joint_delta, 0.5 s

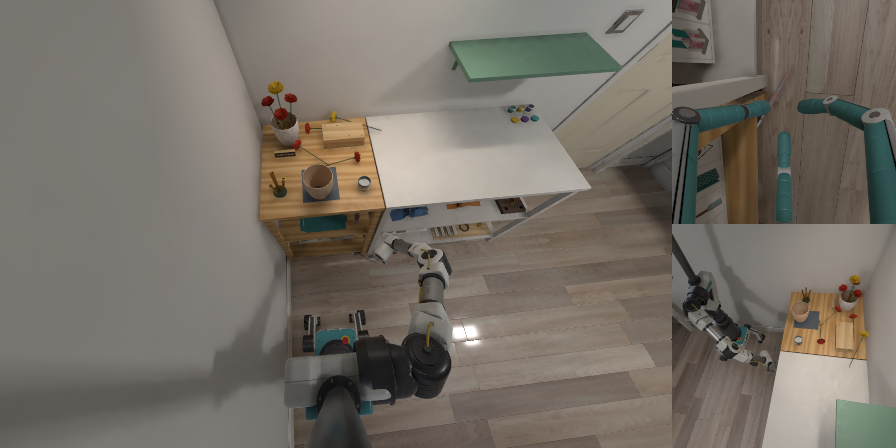R joints 65 32 -120 52 -107 29 70, 553 -308 340, 20 -10 -98, -87 44 -22, 34, tips 0 -24 199, 21 11 199, -20 12 200. Torso joints 243. Base. Camera 159 -12 1744, 42 -3 -91, -8 -100 0

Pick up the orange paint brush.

R497510531512458508517499t500500500i500500499m500500501 T480 B500500500
